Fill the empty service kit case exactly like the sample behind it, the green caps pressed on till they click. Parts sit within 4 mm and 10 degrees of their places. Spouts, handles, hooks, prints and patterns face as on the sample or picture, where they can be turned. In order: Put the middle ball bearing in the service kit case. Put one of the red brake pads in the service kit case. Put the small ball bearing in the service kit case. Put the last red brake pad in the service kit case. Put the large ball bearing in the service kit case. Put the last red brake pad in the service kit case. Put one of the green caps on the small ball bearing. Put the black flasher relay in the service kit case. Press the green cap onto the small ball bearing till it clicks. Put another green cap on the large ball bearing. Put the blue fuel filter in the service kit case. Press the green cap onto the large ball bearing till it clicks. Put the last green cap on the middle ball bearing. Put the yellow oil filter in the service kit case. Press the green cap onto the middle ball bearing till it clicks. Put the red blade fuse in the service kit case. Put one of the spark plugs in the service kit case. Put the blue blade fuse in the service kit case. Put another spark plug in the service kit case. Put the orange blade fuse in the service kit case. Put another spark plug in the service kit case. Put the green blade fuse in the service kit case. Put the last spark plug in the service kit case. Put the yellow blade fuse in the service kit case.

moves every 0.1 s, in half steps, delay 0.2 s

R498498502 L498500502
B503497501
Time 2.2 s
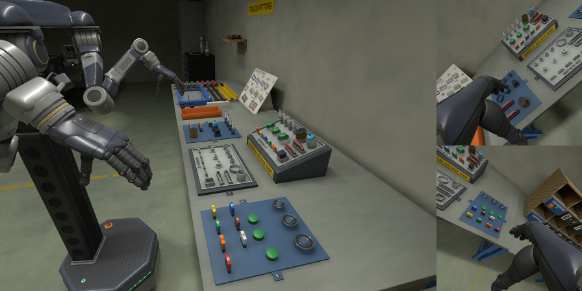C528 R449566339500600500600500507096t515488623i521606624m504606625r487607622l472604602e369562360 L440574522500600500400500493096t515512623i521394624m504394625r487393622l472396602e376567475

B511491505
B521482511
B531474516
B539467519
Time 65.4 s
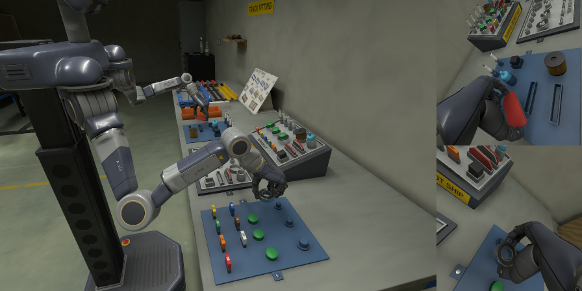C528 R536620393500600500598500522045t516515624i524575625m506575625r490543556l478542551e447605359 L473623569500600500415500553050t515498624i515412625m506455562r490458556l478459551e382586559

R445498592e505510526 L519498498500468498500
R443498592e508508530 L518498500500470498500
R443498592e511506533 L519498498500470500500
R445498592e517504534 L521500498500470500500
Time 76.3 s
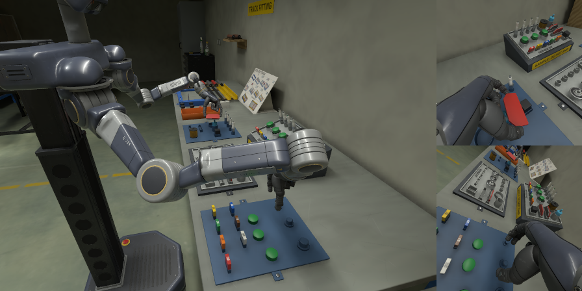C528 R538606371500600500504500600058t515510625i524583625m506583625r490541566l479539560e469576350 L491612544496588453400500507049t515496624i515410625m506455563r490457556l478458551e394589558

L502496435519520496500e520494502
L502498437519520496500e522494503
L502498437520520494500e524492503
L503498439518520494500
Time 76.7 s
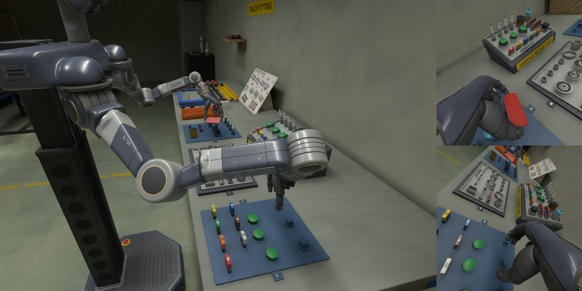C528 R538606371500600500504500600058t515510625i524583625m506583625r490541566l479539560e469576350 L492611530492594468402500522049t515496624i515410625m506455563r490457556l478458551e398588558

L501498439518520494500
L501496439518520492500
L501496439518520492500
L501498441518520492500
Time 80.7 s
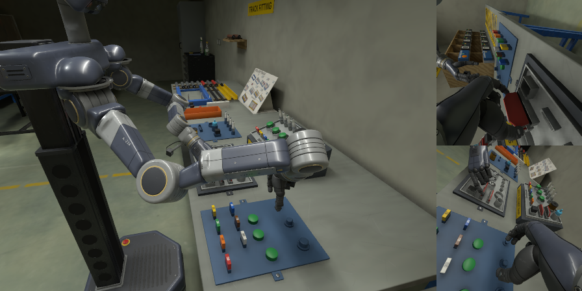C528 R538606371500600500504500600058t515510625i524583625m506583625r490541566l479539560e469576350 L499626431569571515478500598049t515496624i516410626m506455563r490457556l478458551e446589526

L496502501
L496502501
L498504502t501489500i500511500e504494501
L498506502
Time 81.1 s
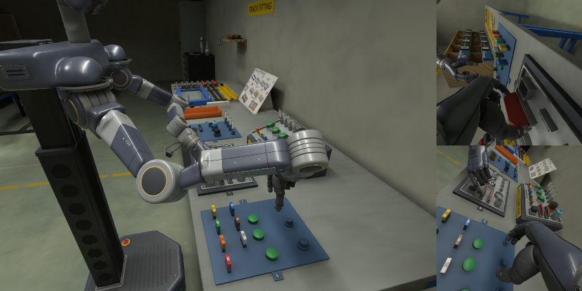C528 R538606371500600500504500600058t515510625i524583625m506583625r490541566l479539560e469576350 L498627431569571515478500598049t515496624i516410626m506455563r490457556l478458551e445590526

L498508502
L498508502
L498506502
L498504502
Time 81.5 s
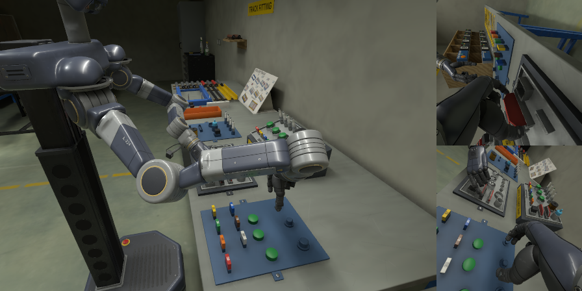C528 R538606371500600500504500600058t515510625i524583625m506583625r490541566l479539560e469576350 L498629431569571515478500598049t516497624i515410625m506455563r490457556l478458551e446590526

L498504502
hold
hold
hold
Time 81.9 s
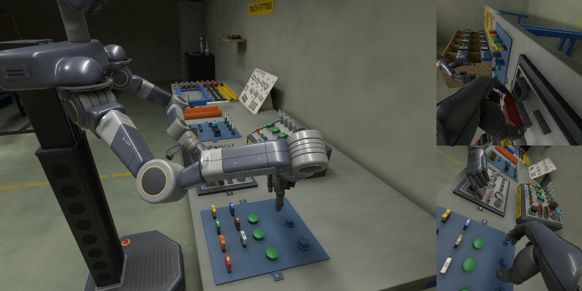C528 R538606371500600500504500600058t515510625i524583625m506583625r490541566l479539560e469576350 L498630431569571515478500598049t516497624i515410625m506455563r490457556l478458551e445591526

hold
hold
L497498503
hold
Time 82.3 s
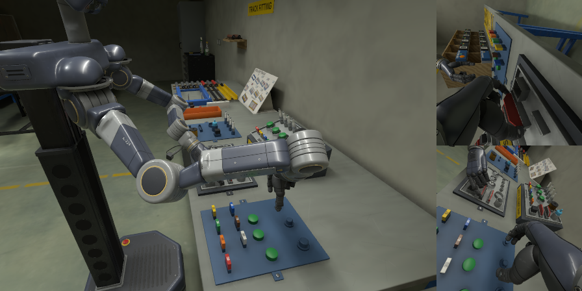C528 R538606371500600500504500600058t515510625i524583625m506583625r490541566l479539560e469576350 L498630431569571515478500598049t516497624i515410625m506455563r490457556l478458551e445591526

L497498503
hold
hold
R489498495500512500500t500504500i500496500m500496500 L498500502t500492500i500508500
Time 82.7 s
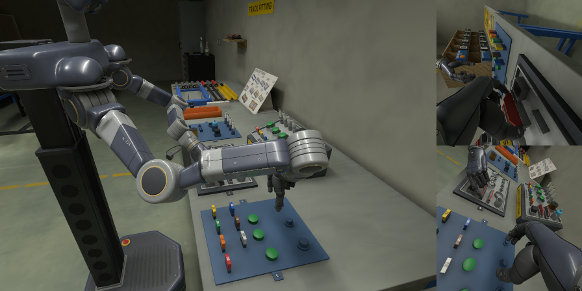C528 R538606371500600500504500600058t515510625i524583625m506583625r490541566l479539560e469576350 L498630432569571515478500598049t516496624i515410625m506455563r490457556l478458551e445591526

R479498491500524500500t500505500m500495500 L498502502t500497500i500503500
R474498486500532498500t500502500i500499500m500499500e458532476 Lt500501500i500499500
R472498486500540500500t500507499i500497499m500497499r500500499l500501499 Lt500502500i500498500
R474500486500544500500t500502500i500498500m500498500r500500501 Lt500503500i500497500
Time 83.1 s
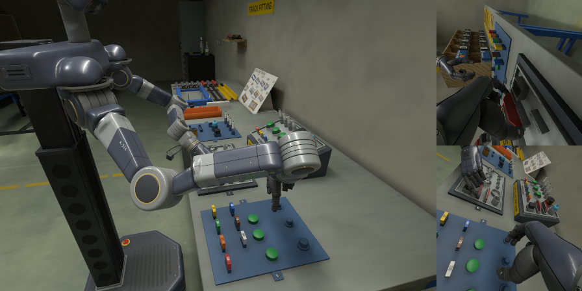C528 R536606369500600500516500599051t515514625i524580625m506579626r490541566l479539560e465579348 L498631432569571515478500598050t516497624i515409625m506455563r490457556l478458551e445591526

R478502489500544500500t500507499i500495500m500495499r500500499l500500499 L498496502t500504500i500496500
R481508492500544500500t499498500i500500501m500500501r500500501l501500501 L498478502t500504500m500501505r500502504l501502502
R483512492500544500500i500501500m500501500 L497458503500500502500m500502507r500501504l501502505
R485516495500544500500 L499440514499492504500t499501500m500501508r500502507l500501504
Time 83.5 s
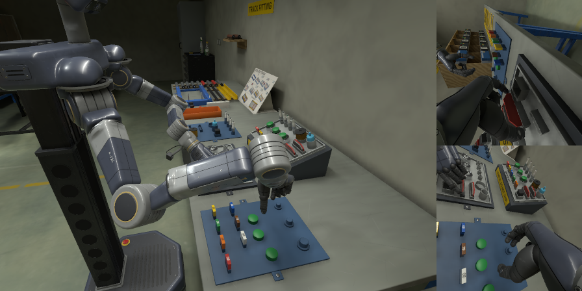C528 R531607366500600500547500588043t516519624i524576625m506576625r490541565l478539559e455588345 L498630432569571515478500598055t516501624i515405625m506455563r490457556l478458551e445591526

R489518495500544500500m500501500 L498430526498484508500m500500506l500501503
R490518498500544500500 L499438543498480510500m500499504r500500504l500500502
R492520498500544500500 L500452555498476510500r500500502e503478523
R494520499500544500500e470528516 L499466561495474511500r500500502l500500502
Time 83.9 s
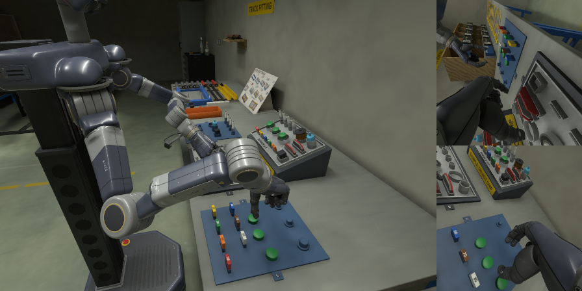C528 R529612364500600500577500564048t515515624i524578625m506578625r490541566l479539560e444598348 L498616437563575521469500595057t515502624i515404625m506457573r490460563l478461556e448585528

R494520501500544500500e474526517 L499476561495476511500m500500501
R494520499500544500500 L500482557495476511500r500500502l500500502
R494520501500544500500 L500484555494476511500
R496520499498544500500 L500488555494474509500l501500501
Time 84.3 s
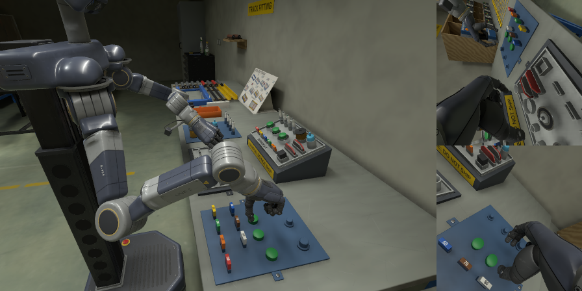C528 R528616364500600501592500539048t515515624i524578625m506578625r490541566l479539560e440603350 L498611449554580528454500589057t515502624i515404625m506456574r490460565l478461558e446583533

R496522501498544500500 L500490555494474509500
R496524501500544500500 L501492553494476511500
R496526501500544500500 L499494553494476509500
R498526502500542500500 L499494553492476508500e479502520
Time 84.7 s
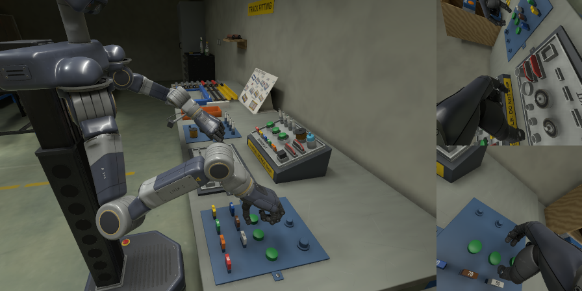C528 R527621363500600500600500506048t515515624i524578625m506578625r490541566l479539560e436609357 L498608461542585533438500578057t515502624i515404625m506456574r490460566l479461559e442584537

R498526502500538500500 L499494551492476508500e481500520
R498520502500530500500 L501496551492474508500
R498514502498520500500 L501496551490474508500
L499498551490476506500
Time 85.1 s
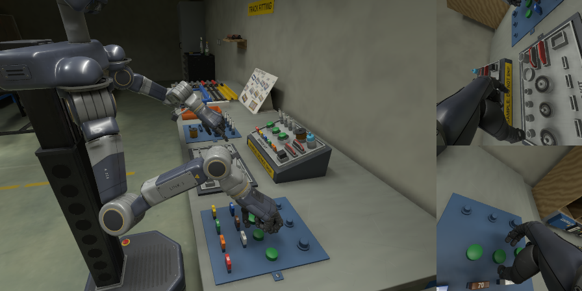C528 R527627364500600501597500474048t515515624i524578625m506578625r490541566l479539560e433613364 L498607474528590534423500564057t515502624i515404625m506456574r490460566l479461559e437585542

R498500502500502500500 L499498551490476506500
L499498551490476506500
L499498551490476506500
L499498551490476506500e477504513
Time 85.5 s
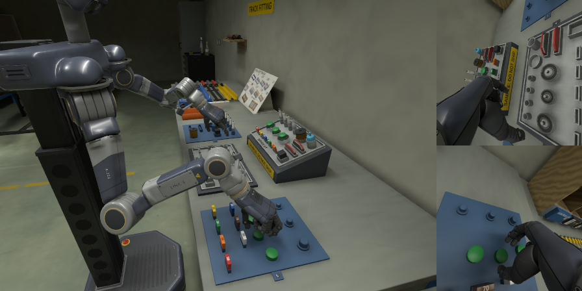C528 R527628364500600500595500470048t515515624i524578625m506578625r490541566l479539560e433614365 L498607485517594531413500548057t515502624i515404625m506456574r490460566l479461559e431588545

L499498553489474506500e476502515
L499498553489474504500
L499500553489476504500
R498498500 L499500553489476504500
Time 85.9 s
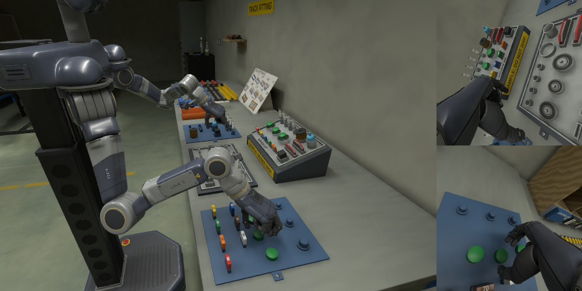C528 R527628364500600500595500470048t515515624i524578625m506578625r490541566l479539560e433614365 L497607496508596525405500531057t515502624i515404625m506456574r490460566l479461559e425589548

L498500555489476502500
L500498557489476502500
L499500559487476501500
L497500561487476501500e469506510
